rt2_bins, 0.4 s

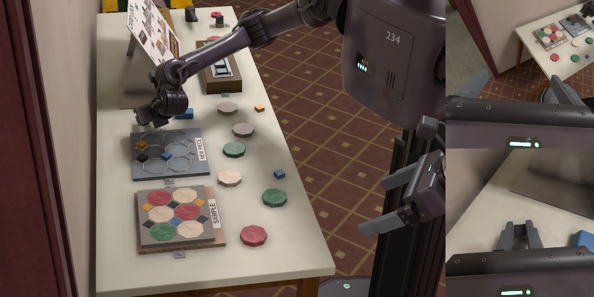R 414 -592 874, 2 -79 -61, -100 -3 0, 21. L 496 370 1249, 37 -64 -68, -86 -51 1, 110. Base. Camera 1148 917 1920, -46 -68 -57, -83 55 0

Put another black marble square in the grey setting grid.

0 128 128 133 128 128 128 255 128 128 128 128 128 128 0 128 128 128
